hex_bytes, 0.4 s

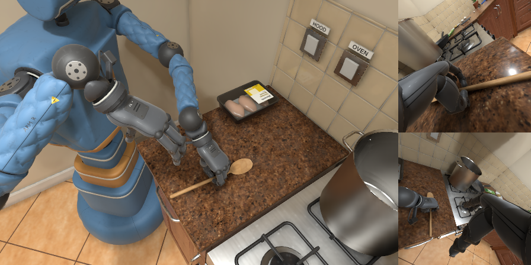R -94 463 356, 0 100 0, 97 0 -23, 96, tips 17 -13 122, 29 106 123, 6 107 125, -18 107 121. L 53 772 442, 6 99 -12, -73 13 67, 0, tips 17 -34 107, 25 -54 109, 6 -44 70, -13 -40 62. Camera 774, 0 77 64, 100 0 0

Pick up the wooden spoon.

80080080080080080000080080080080080080080080080080080080080D7DD719800800800FFF7FC7F38038008008008007FF7CF7FF7F27CF
